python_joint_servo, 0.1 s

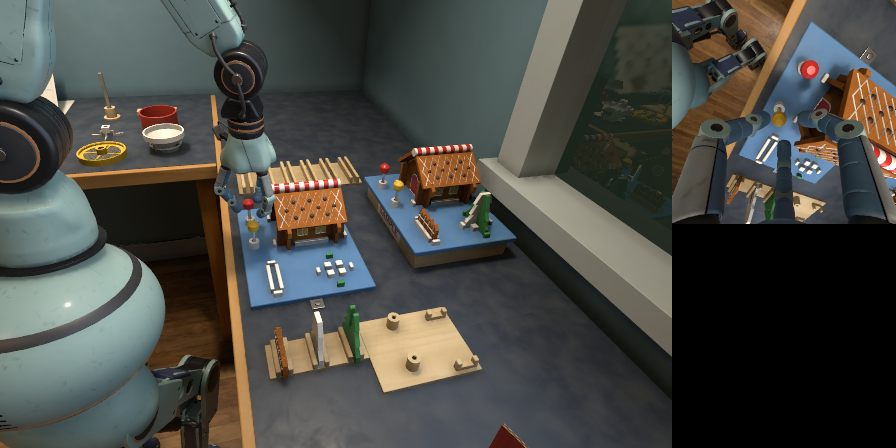R joints 63 7 139 21 31 -14, 129 -271 108, 4 2 -100, 38 -93 0, 37, tips 0 -27 146, 23 13 146, -23 14 147. Torso joints 240. Base. Camera -493 -479 532, 81 6 -58, 11 -99 5
arm.servo_j([1.107, 0.126, 2.426, 0.373, 0.547, -0.240])
arm.gripper.move(0.037)
arm.move_thumb(0.000, -0.027, 0.146)
arm.move_index(0.023, 0.013, 0.146)
arm.move_middle(-0.023, 0.014, 0.147)
torso.move(0.240)
base.move(0.000, 0.000, 0.000)

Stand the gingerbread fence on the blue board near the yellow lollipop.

arm.servo_j([1.298, 0.153, 2.406, 0.326, 0.587, -0.387])
arm.move_thumb(0.000, -0.027, 0.147)
arm.move_middle(-0.024, 0.014, 0.147)
